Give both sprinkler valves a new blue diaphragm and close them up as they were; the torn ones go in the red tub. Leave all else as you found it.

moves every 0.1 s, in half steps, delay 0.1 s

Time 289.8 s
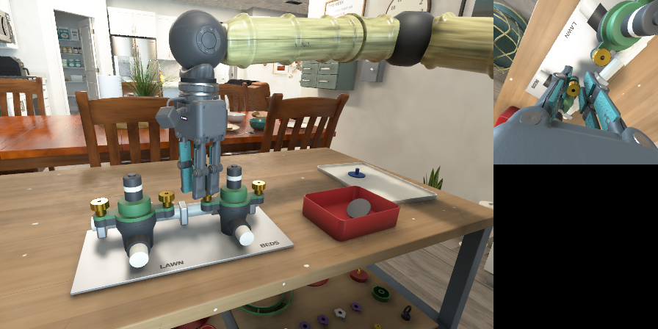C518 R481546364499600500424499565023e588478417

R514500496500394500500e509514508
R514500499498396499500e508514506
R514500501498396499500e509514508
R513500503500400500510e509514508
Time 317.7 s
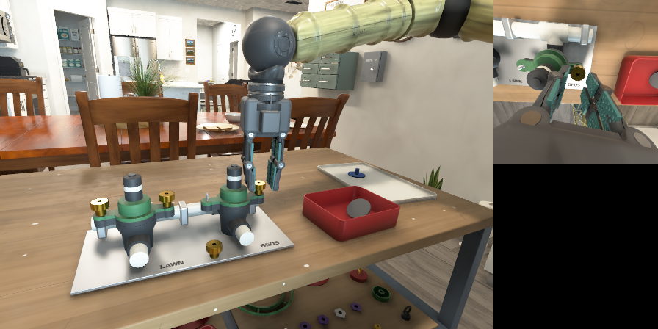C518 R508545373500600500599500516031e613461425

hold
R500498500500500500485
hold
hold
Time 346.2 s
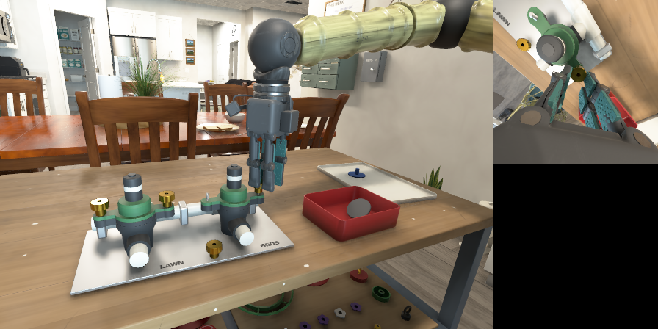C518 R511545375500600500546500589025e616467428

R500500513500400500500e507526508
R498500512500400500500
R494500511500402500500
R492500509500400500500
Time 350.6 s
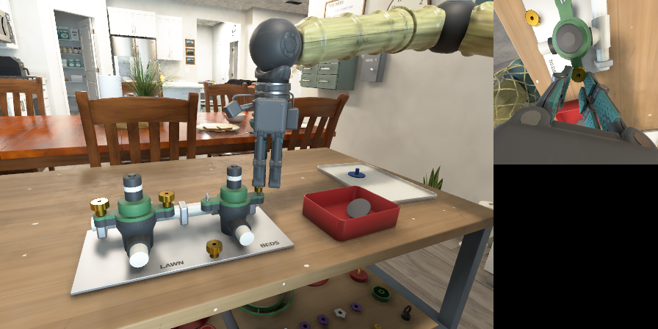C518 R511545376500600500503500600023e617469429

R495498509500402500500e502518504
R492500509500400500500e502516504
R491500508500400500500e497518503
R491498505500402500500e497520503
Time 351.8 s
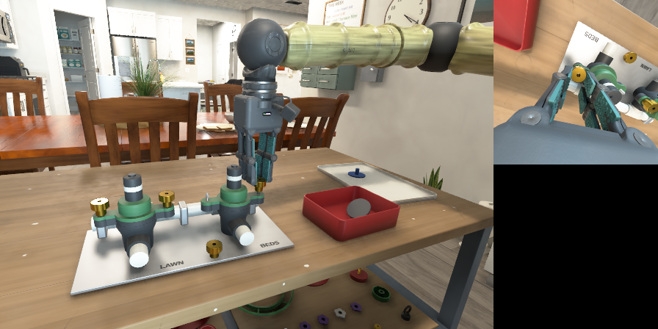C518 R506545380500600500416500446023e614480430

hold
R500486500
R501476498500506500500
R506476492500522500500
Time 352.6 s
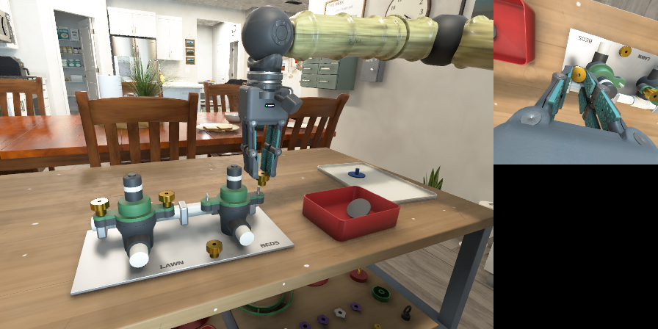C518 R508541377500600500404500472023e616475430

R528516466500592500500e507492501
R527518463500592500500
R526520462500590500500
R523534465498582499500
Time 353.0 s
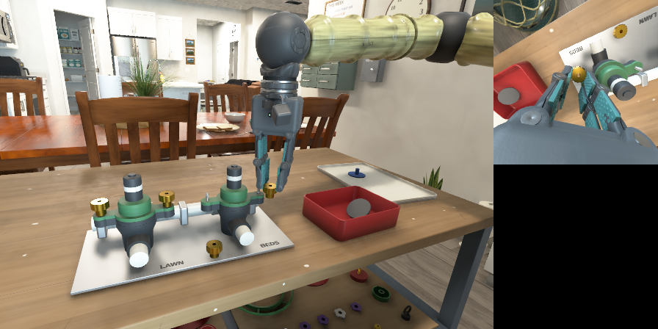C518 R514544370500600500408500538023e617474430

R521550468498572499500e496514502
R512566479500546500500e493532505
R505574491500518500500e489542504
R500560497
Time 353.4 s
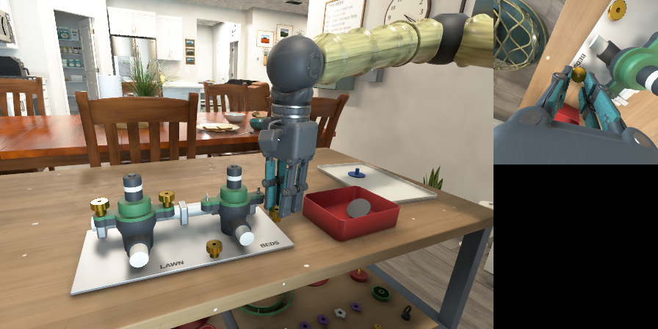C518 R519555363500600500438500578023e616476430

R500540500
R500516500
R500504500
hold
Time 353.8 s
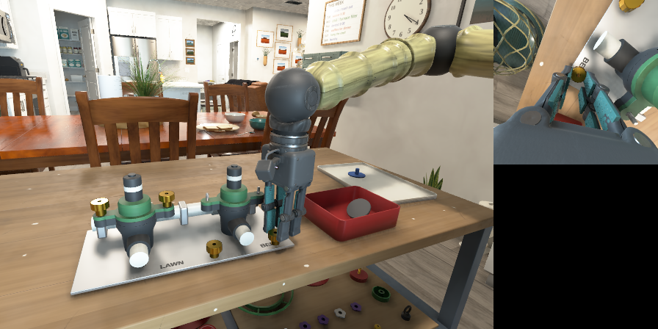C518 R519564363500600500439500579023e614481430

hold
R500500500500502500513
hold
hold
hold
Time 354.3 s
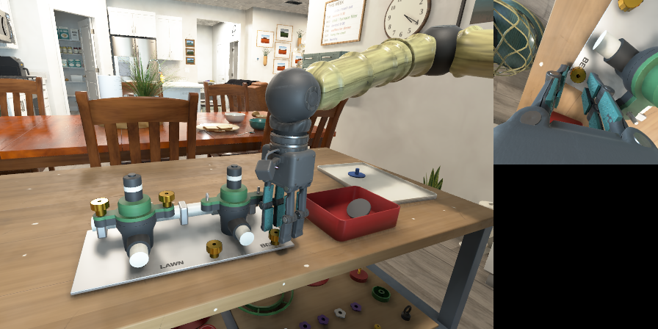C518 R519564363500600500440500580036e614481430

R500490500
R500470500
R500444500500500500506
R500418500
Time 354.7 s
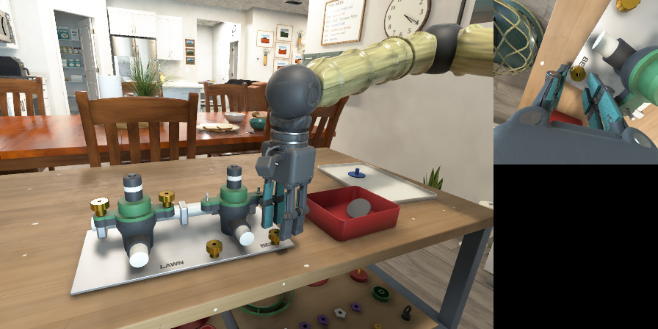C518 R519562363500600500440500580036e615480430

R494404501e508454493
R485398503500504500500e505450491
R464406512500512500500e489454486
R441420519500520500500
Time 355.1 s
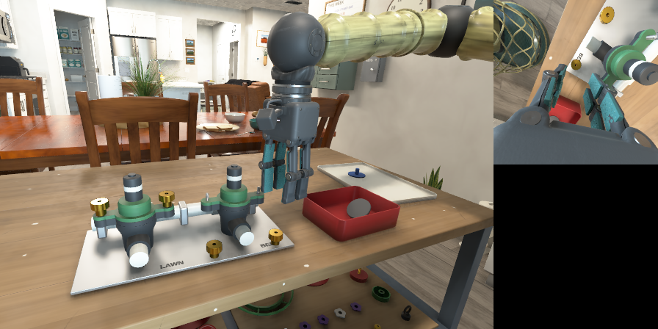C518 R517542364500600500441500580042e617469429

R425444526501524498500
R419464530501526498500
R430480526500522500500
R451498517500516500500
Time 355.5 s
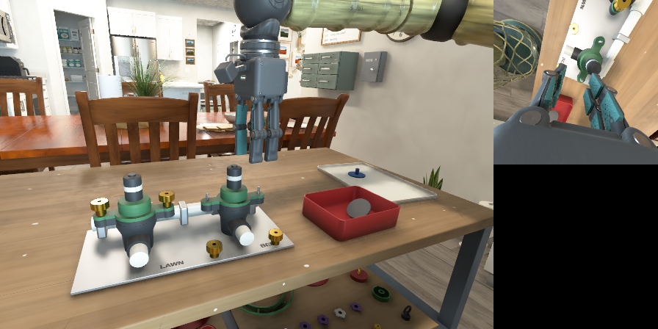C518 R503529369500600500455500589042e608462424

R474514510502510501500
R489526504
R497524500
R501512498
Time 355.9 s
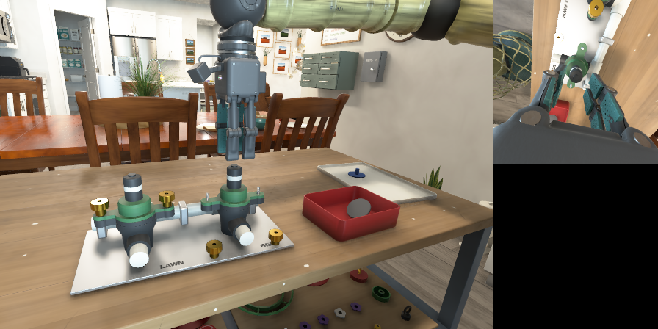C518 R496531372500600500462500593042e604463422

hold
hold
R500500500
hold
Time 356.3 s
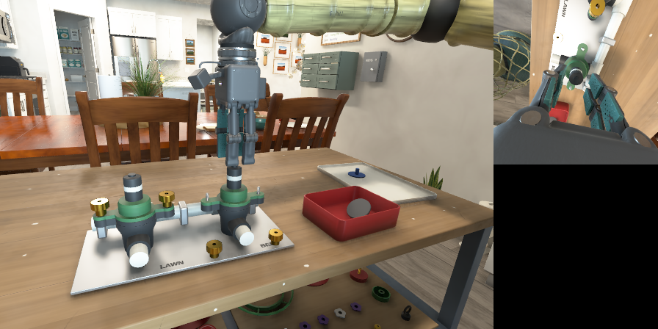C518 R496532371500600500462500593042e603464422

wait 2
R500514500
R500528500e496524505
R500536500e498528506
R500536500e501520506
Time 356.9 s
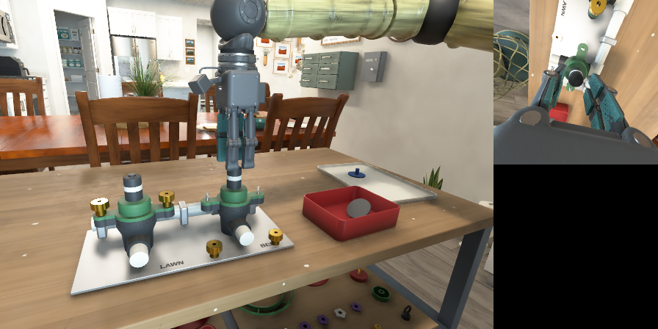C518 R496535371500600500462500593042e603466423

R500530500
R500522497
R498512499
R500504500
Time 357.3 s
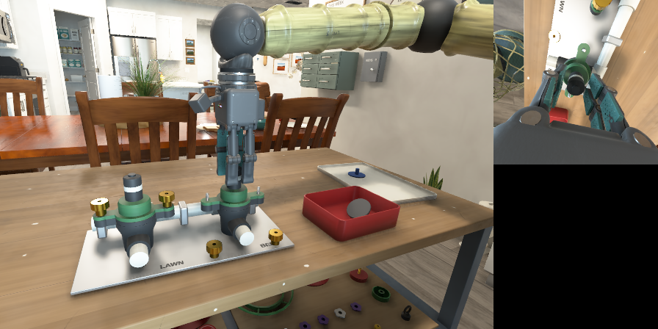C518 R496542372500600500462500593042e602469423

hold
R501500498500500500478
hold
hold
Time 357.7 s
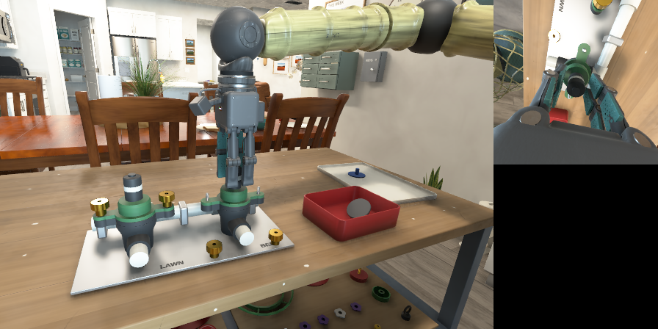C518 R496542372500600500462500593040e602470424

hold
hold
hold
R500488500
R500476500
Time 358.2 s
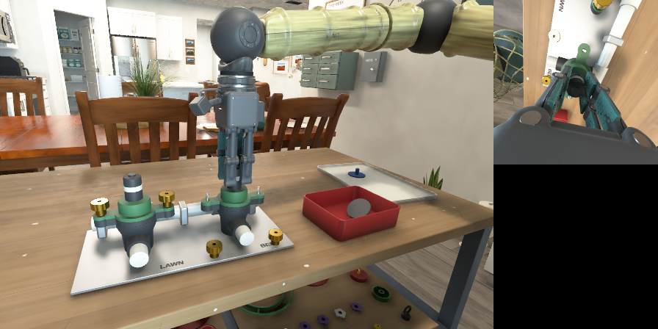C518 R496542371500600500462500593025e602470424

R500470500
R500470500
R499478504
R501486511
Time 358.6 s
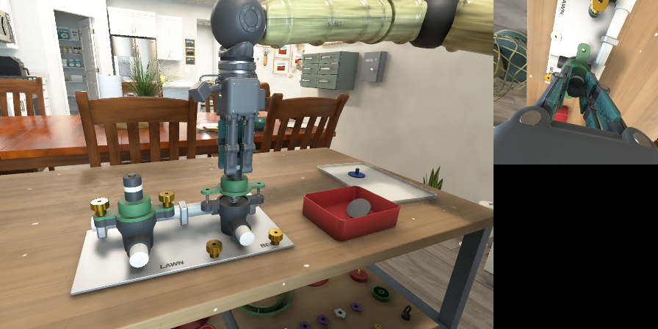C518 R496536372500600500462500593025e603467423

R505496535
R510504564
R514516591
R515524602
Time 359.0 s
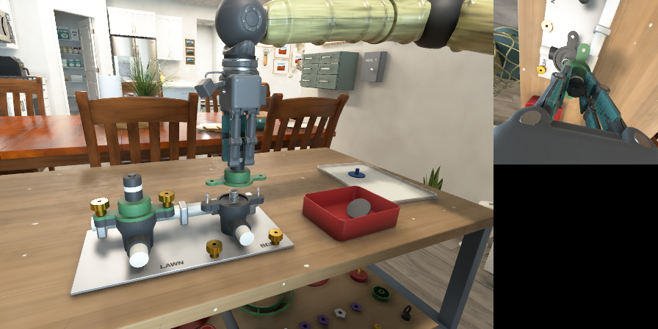C518 R497536382500600500462500593025e607467425

R514528607e544530522
R514530607
R515540599
R512550587
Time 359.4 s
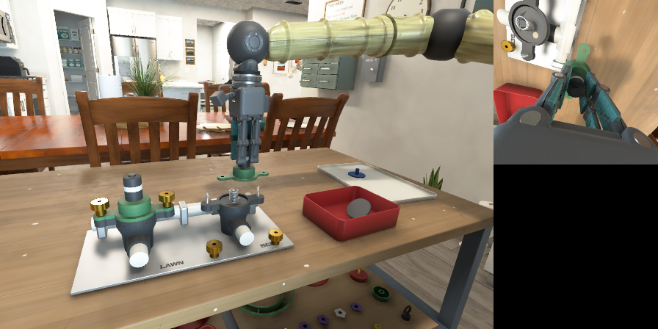C518 R500543405500600500462500593025e616473429

R507564555
R504572524
R502562504
R498544499
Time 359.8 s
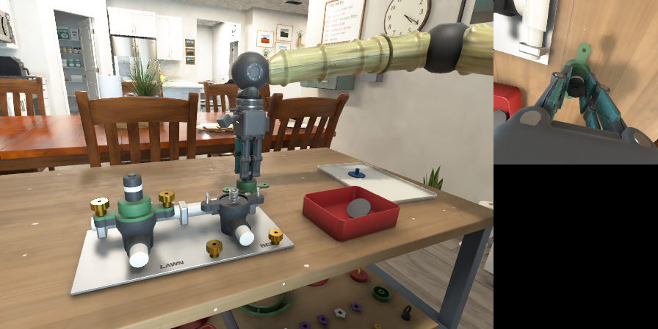C518 R502557415500600500462500593025e619480432

R498520499
hold
R501500498
hold
R500500500500500500517
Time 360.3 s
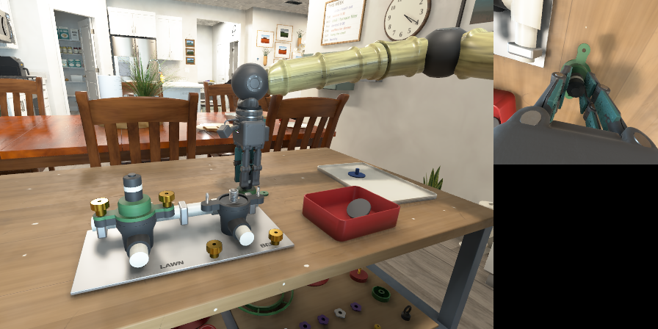C518 R502561415500600500462500593025e619482432

hold
hold
hold
R500496497
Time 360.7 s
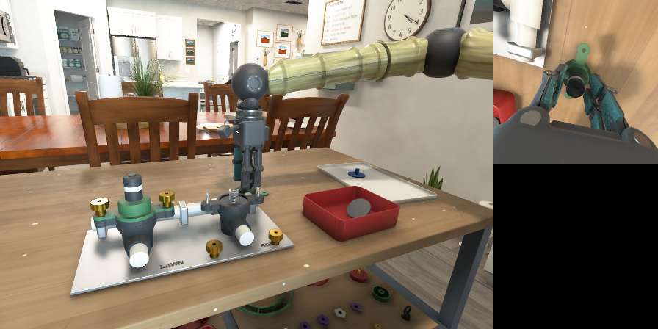C518 R502561415500600500462500593042e619482432

R500482497
R500466500e503490500
R500454497
R499450492500500500488
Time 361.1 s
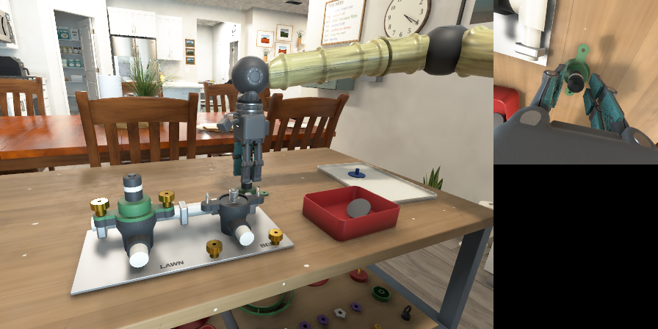C518 R502556415500600500462500593042e619481432

R495448465
R490452436
R486462412
R486470403
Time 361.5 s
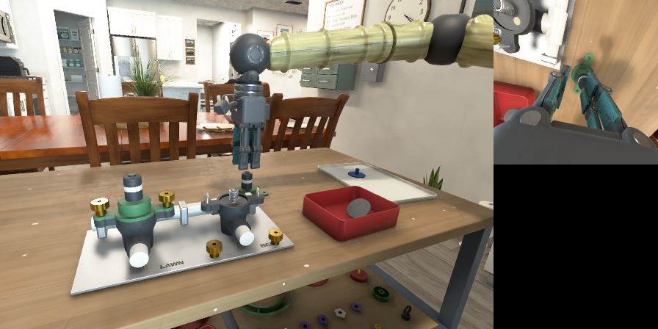C518 R501546405500600501462499593030e618475430

R485474398e460484483
R485474398
R487478402
R488484413
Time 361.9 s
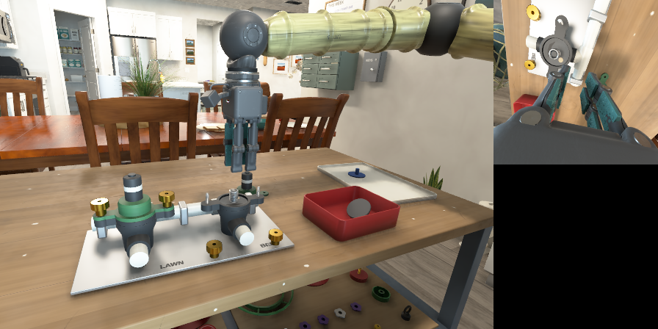C518 R497540384500600501462499593030e610470427

R492498437
R495510462
R497522485
R498526496
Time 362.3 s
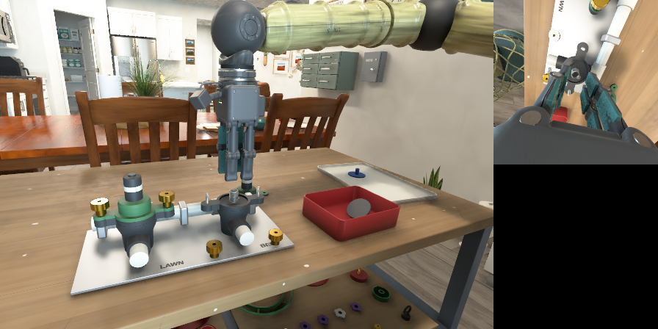C518 R496540372500600501462499593030e603468423

R500518500
hold
hold
hold
hold
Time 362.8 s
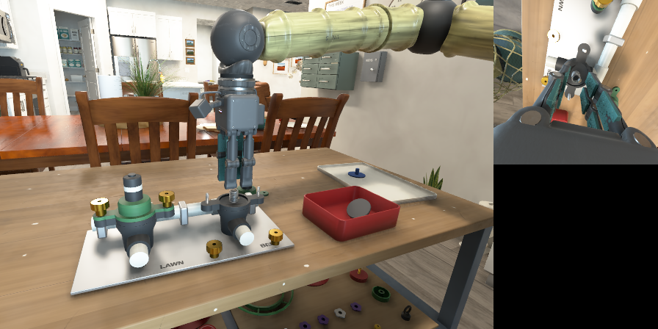C518 R496543372500600500462500593030e602470423

R500516500
R501530498
R501534498
R500526500
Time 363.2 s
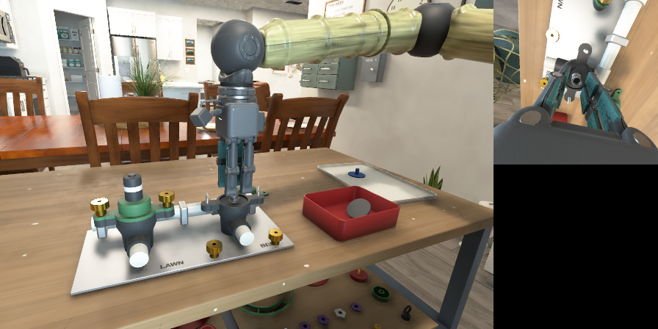C518 R496548371500600500462500593030e602472424

R498514499
hold
R500500500
R500500500500500500481
hold
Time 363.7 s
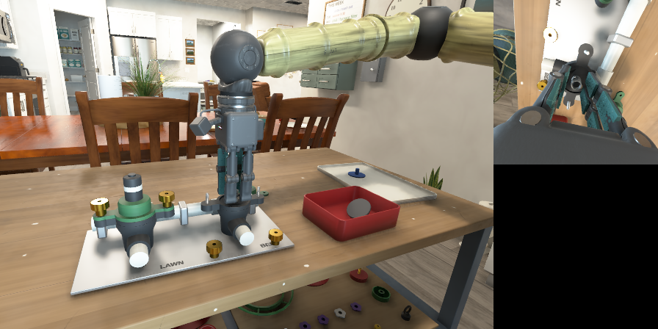C518 R496550372500600500462500593030e602473424

hold
hold
hold
hold
hold
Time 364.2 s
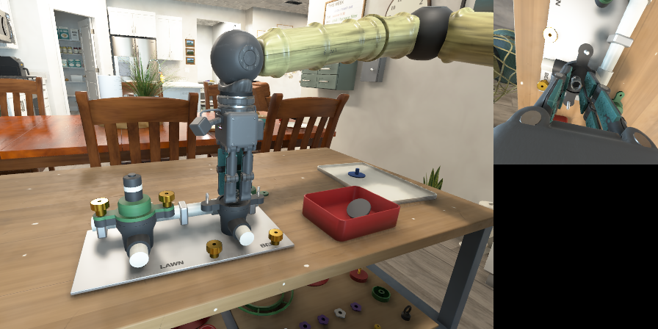C518 R496550372500600500462500593016e602473424

hold
hold
hold
R500486500e502502501
R500472500
